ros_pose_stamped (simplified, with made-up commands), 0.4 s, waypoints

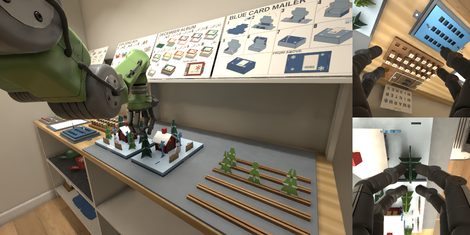R 414 32 129, -2 1 -100, -100 -2 1, 12, tips 19 -15 146, 18 14 147, -18 14 146, -18 -14 146. L 412 466 235, 16 13 -98, -53 85 2, 85, tips 18 50 147, 18 -51 146, -18 -51 146, -18 51 146. Base. Camera 36 -446 348, 75 61 -27, 62 -78 -5
right_pose: {position: {x: 0.4141, y: 0.0324, z: 0.1287}, orientation: {x: 0.715, y: -0.699, z: -0.010, w: 0.001}}
right_gripper: {position: 0.0124}
right_thumb: {thumb_x: 0.0188, thumb_y: -0.0146, thumb_z: 0.1465}
right_index: {index_x: 0.0184, index_y: 0.0138, index_z: 0.1466}
right_middle: {middle_x: -0.0184, middle_y: 0.0139, middle_z: 0.1462}
right_ring: {ring_x: -0.0184, ring_y: -0.0140, ring_z: 0.1464}
left_pose: {position: {x: 0.4123, y: 0.4658, z: 0.2347}, orientation: {x: -0.273, y: 0.956, z: 0.040, w: 0.097}}
left_gripper: {position: 0.0850}
left_thumb: {thumb_x: 0.0182, thumb_y: 0.0503, thumb_z: 0.1468}
left_index: {index_x: 0.0184, index_y: -0.0508, index_z: 0.1464}
left_middle: {middle_x: -0.0184, middle_y: -0.0508, middle_z: 0.1464}
left_ring: {ring_x: -0.0184, ring_y: 0.0507, ring_z: 0.1464}
base: {forward: 0.0000, left: 0.0000, turn_left: 0.000}

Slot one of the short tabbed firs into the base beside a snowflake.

right_pose: {position: {x: 0.4205, y: -0.0169, z: 0.1557}, orientation: {x: 0.715, y: -0.699, z: -0.010, w: 0.002}}
right_gripper: {position: 0.0129}
right_thumb: {thumb_x: 0.0188, thumb_y: -0.0142, thumb_z: 0.1459}
right_index: {index_x: 0.0184, index_y: 0.0138, index_z: 0.1465}
right_middle: {middle_x: -0.0184, middle_y: 0.0133, middle_z: 0.1464}
right_ring: {ring_x: -0.0184, ring_y: -0.0144, ring_z: 0.1464}
left_pose: {position: {x: 0.4120, y: 0.4657, z: 0.2349}, orientation: {x: -0.273, y: 0.956, z: 0.040, w: 0.098}}
left_gripper: {position: 0.0845}
left_thumb: {thumb_x: 0.0180, thumb_y: 0.0495, thumb_z: 0.1465}
left_index: {index_x: 0.0184, index_y: -0.0507, index_z: 0.1461}
left_middle: {middle_x: -0.0184, middle_y: -0.0507, middle_z: 0.1461}
left_ring: {ring_x: -0.0184, ring_y: 0.0507, ring_z: 0.1461}
